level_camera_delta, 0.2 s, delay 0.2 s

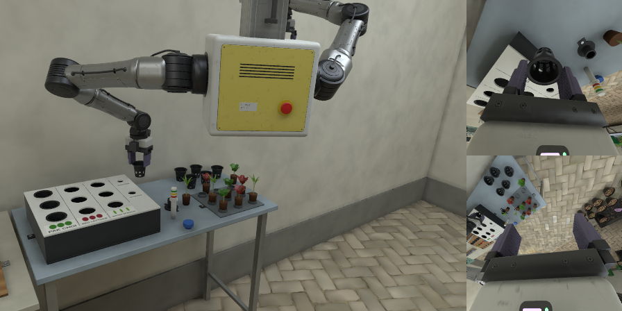R 214 52 1690, 0 100 0, 98 0 20, 94. L -341 534 1387, 0 100 1, 96 0 -29, 55. Base. Camera 706, 2 33 94, 100 -7 0

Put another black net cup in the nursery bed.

R500500500 L412492441500493500498 B500500500
